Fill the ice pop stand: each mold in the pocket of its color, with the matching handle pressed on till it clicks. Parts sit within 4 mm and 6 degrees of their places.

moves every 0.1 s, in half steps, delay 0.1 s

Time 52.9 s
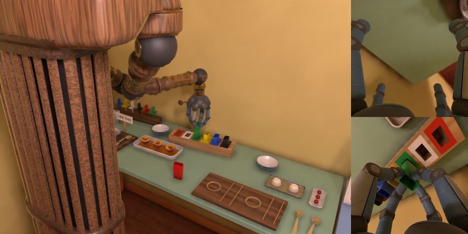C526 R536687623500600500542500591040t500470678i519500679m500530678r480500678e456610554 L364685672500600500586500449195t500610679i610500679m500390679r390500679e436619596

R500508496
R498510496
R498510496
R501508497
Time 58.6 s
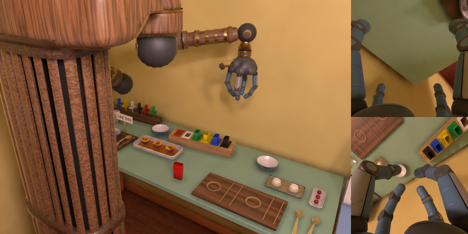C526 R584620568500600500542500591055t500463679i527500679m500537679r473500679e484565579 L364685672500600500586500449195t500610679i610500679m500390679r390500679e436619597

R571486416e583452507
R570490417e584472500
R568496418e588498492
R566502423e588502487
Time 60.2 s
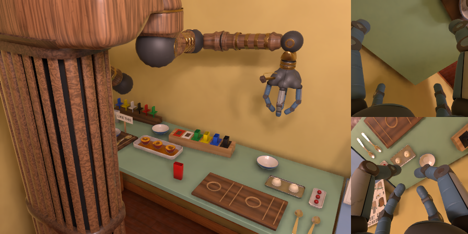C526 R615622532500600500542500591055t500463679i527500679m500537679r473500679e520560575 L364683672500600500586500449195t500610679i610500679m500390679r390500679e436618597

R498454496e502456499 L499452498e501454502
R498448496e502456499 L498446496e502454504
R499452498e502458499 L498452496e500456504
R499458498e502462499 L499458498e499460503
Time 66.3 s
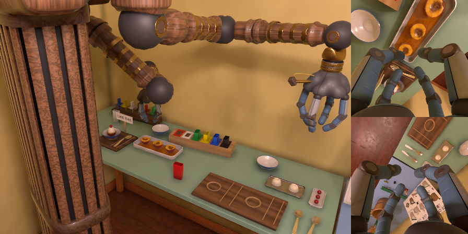C526 R621605463500600500571500570055t500463679i527500679m500537679r473500679e547542537 L471676612500600501574500433056t500537679i527500679m500462679r473500679e487593506

L545512410498490501500
L548512411498490501500
L548514411498490501500
L545514410499490498500
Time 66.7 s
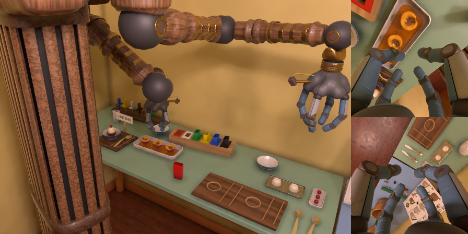C526 R621605463500600500571500570055t500463679i527500679m500537679r473500679e547542537 L482679592499600500580501439056t500537679i527500679m500462679r473500679e485583488

L545514410499490498500
L545514410500490500500
L545516410500490500500
L545518410498490501500
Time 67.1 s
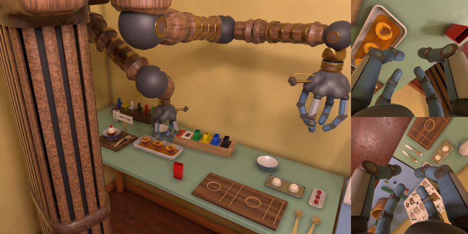C526 R621605463500600500571500570055t500463679i527500679m500537679r473500679e547542537 L493683571500600501584500446056t500537679i527500679m500462679r473500679e481572473

L544518413498490501500
L542520418499490498500
L537522426499490498500
L531524439500492500500
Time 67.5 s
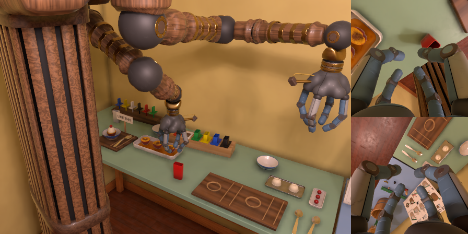C526 R621605463500600500571500570055t500463679i527500679m500537679r473500679e547542537 L503687552500600500588500453056t500537679i527500679m500462679r473500679e477564465

L524522453500494500500
L514520470499496498500
L506518484
L500512494
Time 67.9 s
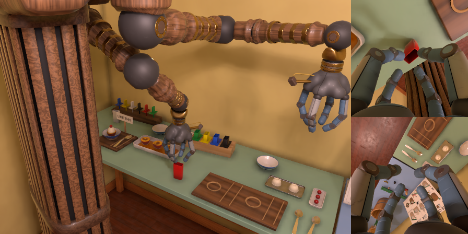C526 R621605463500600500571500570055t500463679i527500679m500537679r473500679e547542537 L508693543500600500590500457056t500537679i527500679m500462679r473500679e476563463

hold
hold
hold
hold
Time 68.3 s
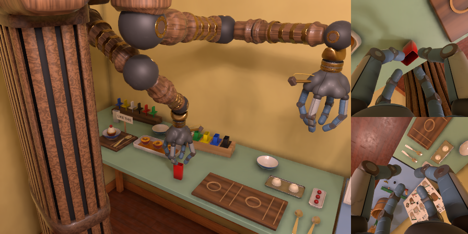C526 R621605463500600500571500570055t500463679i527500679m500537679r473500679e547542537 L508694542500600500590500457056t500537679i527500679m500462679r473500679e476563463

hold
L496498502
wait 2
L496500502
hold
L498502501
L497520499
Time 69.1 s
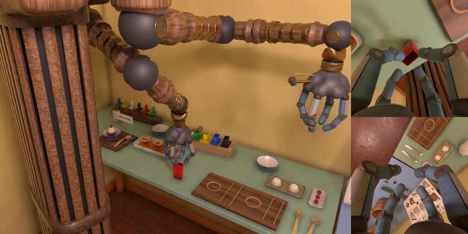C526 R621605463500600500571500570055t500463679i527500679m500537679r473500679e547542537 L508694543500600500590500457056t500537679i527500679m500462679r473500679e476564463

L497540499500498500500e496530512
L496538502
L496524500
L496510500
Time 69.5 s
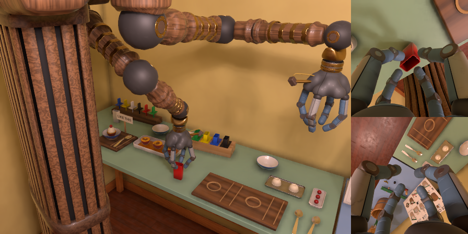C526 R621605463500600500571500570055t500463679i527500679m500537679r473500679e547542537 L508701543500600500591500458056t500537679i527500679m500462679r473500679e475569466

L497502499
hold
hold
Lt500494500i495500500m500506500r505500500
hold
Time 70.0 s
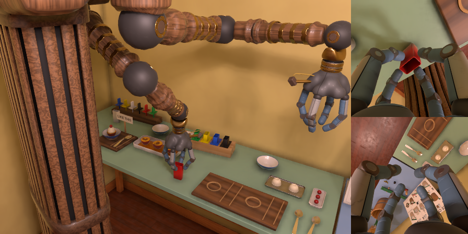C526 R621605463500600500571500570055t500463679i527500679m500537679r473500679e547542537 L508702543500600500591500458053t500536679i526500679m500464679r474500679e475569466

Lt500494500i495500500m500506500r505500500
Lt500494500i495500500m500506500r505500500
Lt500497500i495500500m500506500r505500500
Lt500500499i499500500m500501499r503500500
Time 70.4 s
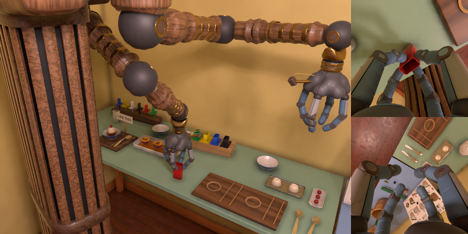C526 R621605463500600500571500570055t500463679i527500679m500537679r473500679e547542537 L508702543500600500591500458042t500531680i521500680m500469680r479500680e475569466

Lt500494497i493500496m500509496r507500496
Lt500488494i487500492m500515492r513500492
Lt500485493i482500489m500520490r518500489
Lt500486494i483500490r517500490
Li483500491m500519491
Lt500487494
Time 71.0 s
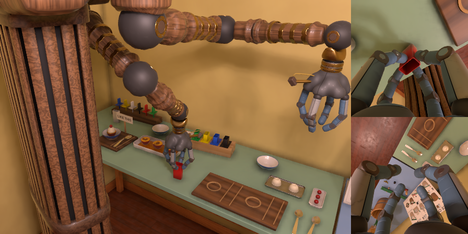C526 R621605463500600500571500570055t500463679i527500679m500537679r473500679e547542537 L508702543500600500591500458040t500529679i520500678m500470679r480500678e475569466

hold
hold
L498480501
L499458503500502500500
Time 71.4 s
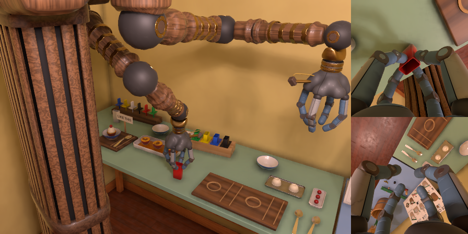C526 R621605463500600500571500570055t500463679i527500679m500537679r473500679e547542537 L508700543500600500591500458040t500529679i520500678m500470679r480500678e475568465

L498444516500510500500
L498440538500518500500
L498446557500526500500
L499460570500532500500
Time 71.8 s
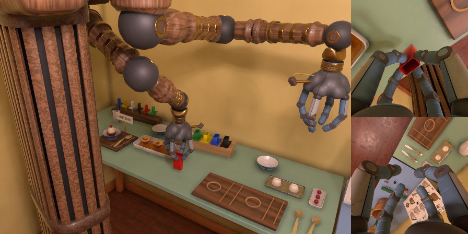C526 R621605463500600500571500570055t500463679i527500679m500537679r473500679e547542537 L508688550500600500584500446040t500529679i520500678m500470679r480500678e477566465

L498472574500536500500
L499478576500536500500
L498482574500536500500
L498484572500536500500
